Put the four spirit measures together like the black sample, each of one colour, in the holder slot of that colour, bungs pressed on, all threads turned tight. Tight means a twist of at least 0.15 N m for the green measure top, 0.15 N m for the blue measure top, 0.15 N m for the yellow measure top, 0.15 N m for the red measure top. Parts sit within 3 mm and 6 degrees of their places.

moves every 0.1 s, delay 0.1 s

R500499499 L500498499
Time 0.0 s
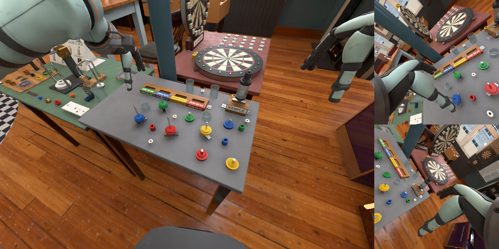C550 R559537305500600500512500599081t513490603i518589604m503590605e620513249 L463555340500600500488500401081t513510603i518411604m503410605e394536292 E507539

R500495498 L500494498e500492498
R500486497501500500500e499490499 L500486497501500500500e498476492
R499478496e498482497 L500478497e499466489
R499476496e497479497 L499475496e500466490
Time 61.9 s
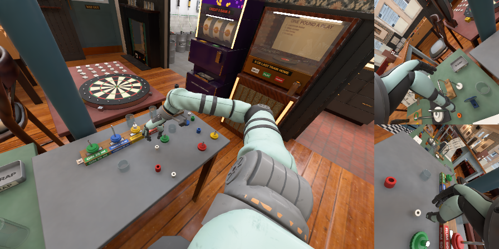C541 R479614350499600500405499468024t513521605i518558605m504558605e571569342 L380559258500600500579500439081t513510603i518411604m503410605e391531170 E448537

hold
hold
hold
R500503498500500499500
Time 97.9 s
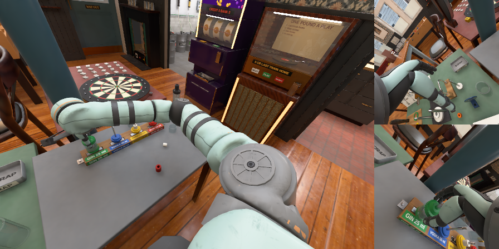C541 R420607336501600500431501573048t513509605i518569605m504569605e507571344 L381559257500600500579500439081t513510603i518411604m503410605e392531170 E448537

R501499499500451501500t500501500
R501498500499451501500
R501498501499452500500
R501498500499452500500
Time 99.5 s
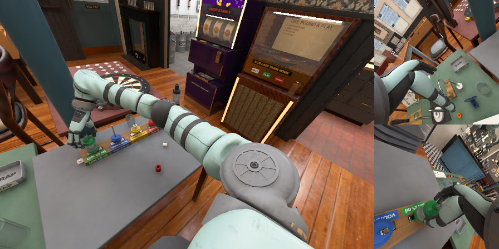C541 R420606336500600500474499403047t513510605i518569605m504569605e492569336 L381559257500600500579500439081t513510603i518411604m503410605e392531170 E448537

R502499500501501500500t500505500i500495500m500495500
R502499500500502500500t500501500i500495500m500496500
R502499499500503500500t500499500i500498500m500496500
R502499499500504500500i500501500m500496500
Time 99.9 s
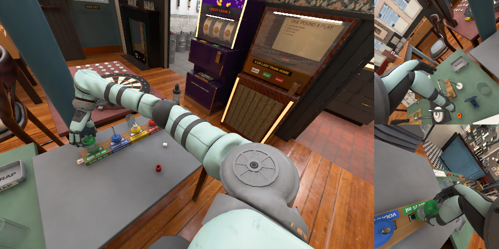C541 R421606336500600500472500404037t513514605i518564605m504563605e493569336 L381559257500600500579500439081t513510603i518411604m503410605e392531170 E448537

R502499500500507500500m500496500
R502499500500515500500t501507499i499496499m500499500
R501498500500523500500t501515498i499491499m500498500
R501499500500534500500t502521496i499486498m500496499
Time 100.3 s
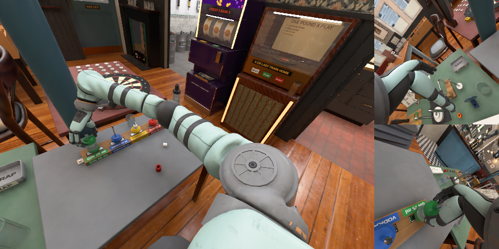C541 R421607336500600501459501409038t512512605i518564605m504561605e497571339 L381559257500600500579500439081t513510603i518411604m503410605e392531170 E448537

R502499500500543500500t502521496i500487498m500494498
R502499499500547501500t502521495i500485497m500492497
R501499499500548501500m500491497
R501499500500548501500
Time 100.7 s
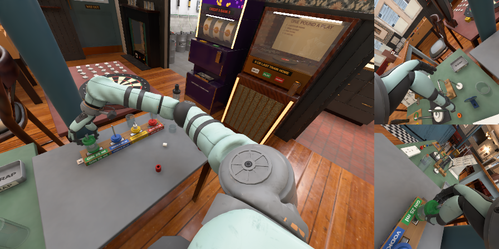C541 R421607336501600501414501449033t513516605i518562606m504561605e511573345 L381559257500600500579500439081t513510603i518411604m503410605e392531170 E448537

R501499500500548501500e509496504
R501499500501548501500
R501499500501547501500
R501499500500547501500
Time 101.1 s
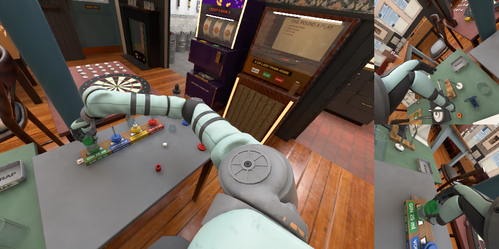C541 R421607336501600501402501520033t513516605i519561606m503561605e515571347 L381559257500600500579500439081t513510603i518411604m503410605e392531170 E448537

R501499500500548500500
R501499500501548500500
R501499499501548500500
R501499499501548500500
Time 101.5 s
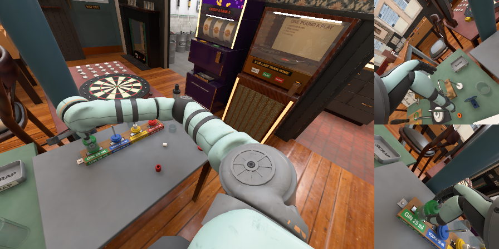C541 R421607336500600500440500580033t513516604i519561606m503561605e505569344 L381559257500600500579500439081t513510603i518411604m503410605e392531170 E448537

R501499500501545499500
R501498500501528499500
hold
Rt501518496i499488497m500493498
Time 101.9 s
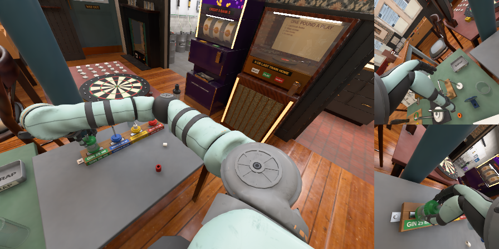C541 R421607337500600501496499600033t513515604i518561606m503561605e493564338 L381559257500600500579500439081t513510603i518411604m503410605e392531170 E448537

R503498500500500500500t501515497i499490498m500494499
hold
Rt501512498i499492498m501495499
R501499499500499500500t500505499i500497499m500498499
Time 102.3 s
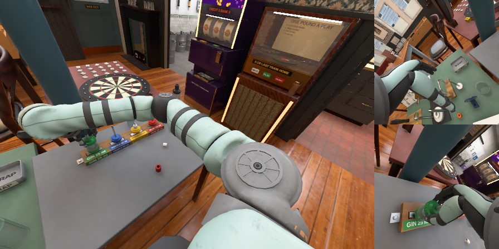C541 R421606336500600501497499600033t513515605i518561606m503561605e492564337 L381559257500600500579500439081t513510603i518411604m503410605e392531170 E448537

R501499499500498500500t500499500i500501500m500500499
R501499500500497500500m500501500
R502498500500495500500t500499500i500502500m500502500
R502498499500489500500t500498500i500502500m500503500
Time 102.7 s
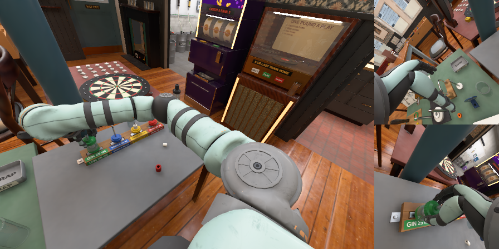C541 R421607336500600501494499600037t513513605i518563606m503562605e493564338 L381559257500600500579500439081t513510603i518411604m503410605e392531170 E448537

R501498499500480500500t500496500i500506500m500506500
R501499500499468500500t500495500i500506500m500506500
R502498500499458500500t500497500
R502498500500452500500t500499500
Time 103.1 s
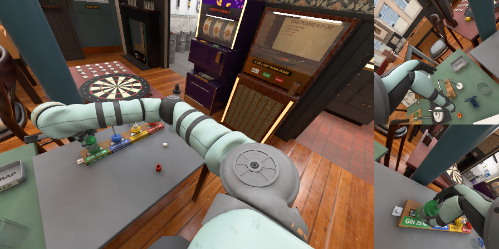C541 R421607336500600500464500593045t513510605i518567606m503567605e499568341 L381559257500600500579500439081t513510603i518411604m503410605e392531170 E448537

R502498500500451500500
R501498499500451500500
R501498499499451500500
R501498500499451500500i499500500
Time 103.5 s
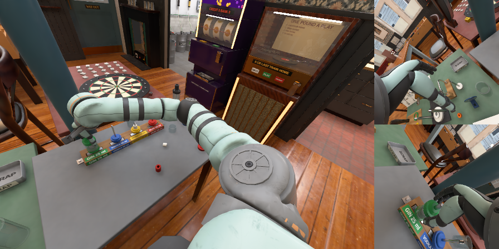C541 R421606336501600502410500545048t513509605i518569605m503569605e512571346 L381559257500600500579500439081t513510603i518411604m503410605e392531170 E448537

R501499500499451500500
R501498500498452500500
R500498500498452500500
R500498499499451500500
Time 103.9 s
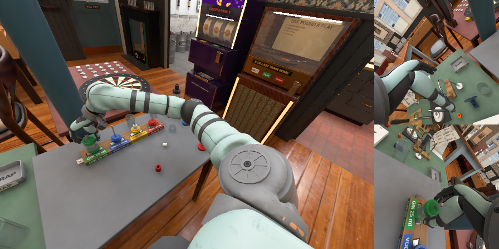C541 R421606336501600502404502472048t513509605i517570605m503569605e514572346 L381559257500600500579500439081t513510603i518411604m503410605e392531170 E448537

R501498499499451500500
R501498498499451500500
R501498498500454500500
R501498498501470500500
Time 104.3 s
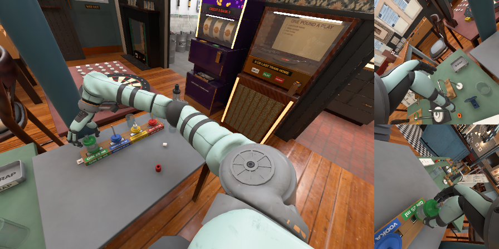C541 R421606336500600500449500414048t513509605i517570605m503569605e500571340 L381559257500600500579500439081t513510603i518411604m503410605e392531170 E448537

hold
hold
hold
R503498501t500502500i500498500m500498500
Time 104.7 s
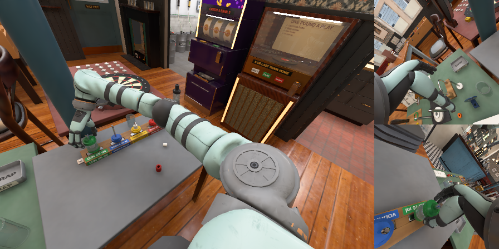C541 R421606336500600501474500403048t513509605i517570605m503569605e493568337 L381559257500600500579500439081t513510603i518411604m503410605e392531170 E448537

R503498501500501499500t500505500i500495500m500495500
R502499500t500505500
R501499499500501500500t500505500i500495500m500495500
R502499499500502500500t500504500i501495500m500495500
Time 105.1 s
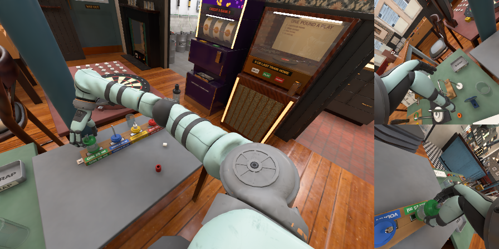C541 R421606336501600501473501404041t513512605i517566605m503565605e493568337 L381559257500600500579500439081t513510603i518411604m503410605e392531170 E448537

R502499500500503500500t500504500i501495500m500495500
R502499500500504500500t500501500i500499500m500499500
R502499499500507500500t501508499i500495499m500498499
R501499500500514500500t501516497i499491498m500496499
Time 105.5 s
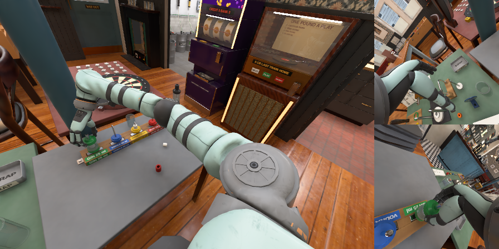C541 R421606336501600501469501405036t512514605i518563606m503562606e494569338 L381559257500600500579500439081t513510603i518411604m503410605e392531170 E448537

R501499500500523500500t502521495i499487497m500493498
R502499499500535500500
R502498500500544501500t503521495i499485497m501491498
R502498500501547501500
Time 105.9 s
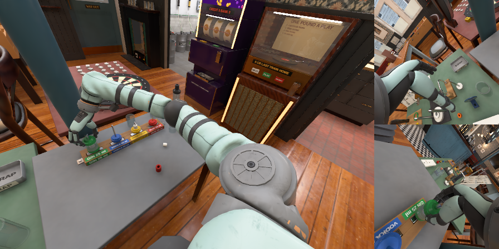C541 R421607336502600501437502422033t512516604i518562605m503562605e504571342 L381559257500600500579500439081t513510603i518411604m503410605e392531170 E448537

R502499500501548501500m501492498
R501499500500548501500e518498506
R501499499500548501500
R501499500500548501500
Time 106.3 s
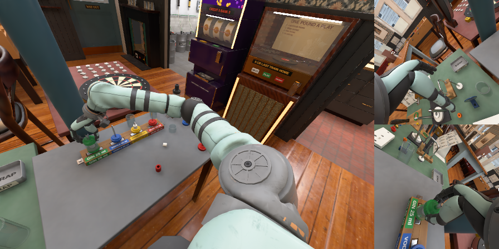C541 R421607336501600501401501483033t513516604i517562606m503562605e516571347 L381559257500600500579500439081t513510603i518411604m503410605e392531170 E448537

R501499500500548501500
R501499500501548500500
R501499499501548500500
R501499500501549500500
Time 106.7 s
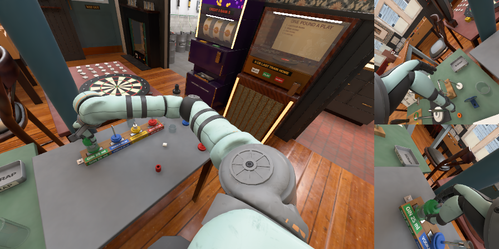C541 R421607336501600500416501554033t513516605i517562606m503562605e512569347 L380559258500600500579500439081t513510603i518411604m503410605e392531170 E448537

R501499500501549499500
R501499500501548499500
R501498500502544499500
R502498500502528499500
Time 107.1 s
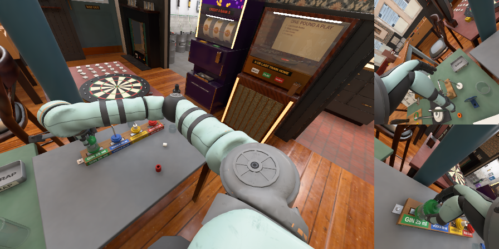C541 R421607337500600499474501597033t513516605i517562606m504561605e498565341 L380559258500600500579500439081t513510603i518411604m503410605e392531170 E448537

hold
Rt501518496i500488497m500494498
Rt501515497i500490498m500495499
Rt500511498i500492498m500496499
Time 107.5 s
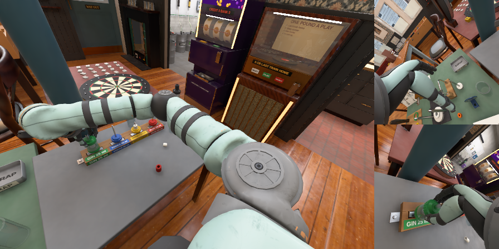C541 R421607337501600500499500600033t513516605i518562606m503561605e492562338 L381559257500600500579500439081t513510603i518411604m503410605e392531170 E448537

R501499500500499500500t500504500i499497500m500499500
R501499500500498500500t500499500i499500500m500501500
R502498500500497500500i499502500
R502498500500495500500t500499500i500502500m500502500
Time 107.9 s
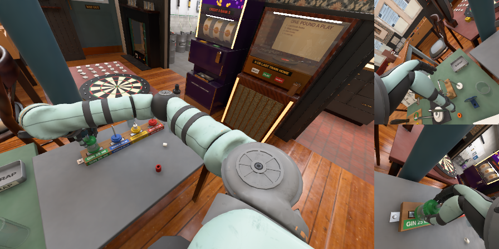C541 R421607337501600500497500600035t513514605i518562606m503562606e493562338 L381559257500600500579500439081t513510603i518411604m503410605e392531170 E448537

R502499500500488500500t500499500i500503500m500503500
R501498500500479500500t500495500i500506500m500506500
R501498500499467500500
R502499500499456500500t499497500
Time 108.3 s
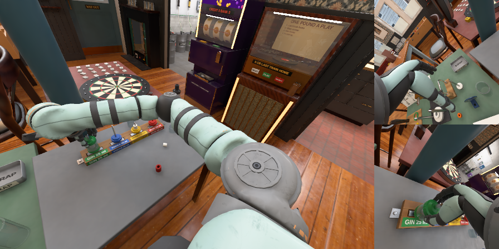C541 R421607337501600500478500597041t513512605i517566606m503565606e496565340 L381559257500600500579500439081t513510603i518411604m503410605e392531170 E448537

R502499499500452501500
R502498500499451501500
R501498500499450500500
R501498500499451501500
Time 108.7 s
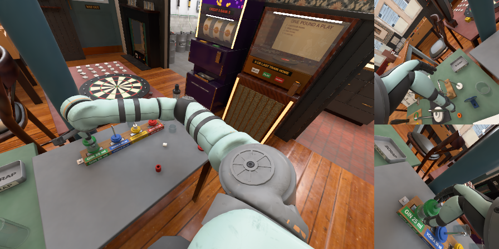C541 R421607336502600500420501560047t513509605i517569606m503569606e510570346 L381559257500600500579500439081t513510603i518411604m503410605e392531170 E448537

R501498499499451501500
R501498500499451500500
R501499500498451500500
R500498499498451500500
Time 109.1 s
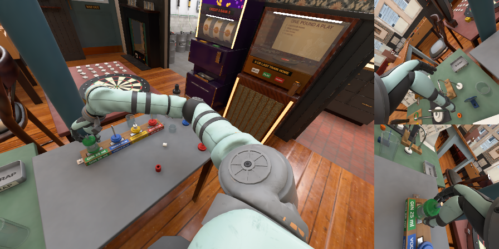C541 R421607336502600502401502489047t513509605i517570606m503569606e516571347 L380559257500600500579500439081t513510603i518411604m503410605e392531170 E448537

R500498499499451500500
R501498499499451500500
R501498498499451500500
R501498498500455500500
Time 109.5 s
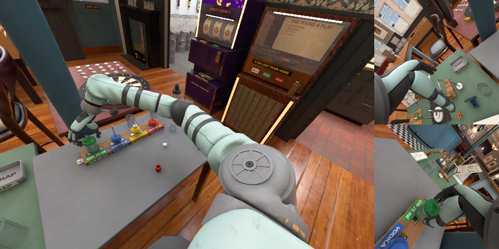C541 R421607337501600500435501424047t513509605i517570606m503569606e505571343 L381559257500600500579500439081t513510603i518411604m503410605e392531170 E448537

R501498498501472500500
R501498499501490500500
hold
hold
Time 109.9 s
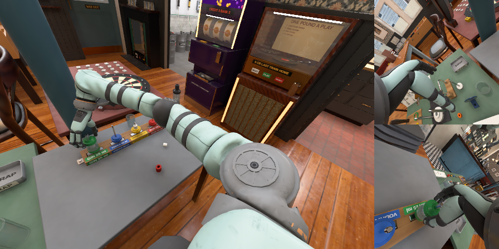C541 R421607336500600500474500403047t513509605i517570606m503569606e494568337 L381559257500600500579500439081t513510603i518411604m503410605e392531170 E448537

R502498499500501499500t500503500i500498500m500497500
Rt500506500i500496500m500495500
R501499499501501500500m500495500
R502500499501502500500t500505500i501495500m500494500
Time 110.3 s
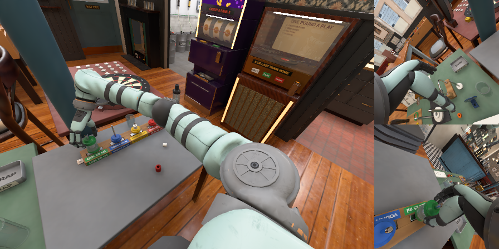C541 R421606336501600500474500404044t513511605i517568606m503567606e493568337 L381559257500600500579500439081t513510603i518411604m503410605e392531170 E448537

R502499499500502500500t500504500i501495500m500494500
R502499499500502500500t500499500i500494500m500497500
R502499499500504500500t500501499i500498499
R501499500500507500500t501510498i499495499m500497499
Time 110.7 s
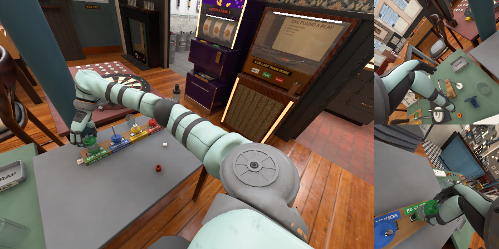C541 R421607336501600501471501404036t512514605i518563606m503562606e494568337 L381559257500600500579500439081t513510603i518411604m503410605e392531170 E448537

R501499500500515500500t502519496i500491498m500494498
R502498500500523500500t502523495i499488498m501493498
R502498500500534501500t502521495i500488497m501492497
R501498500500543501500t502521495i499487497m501491497
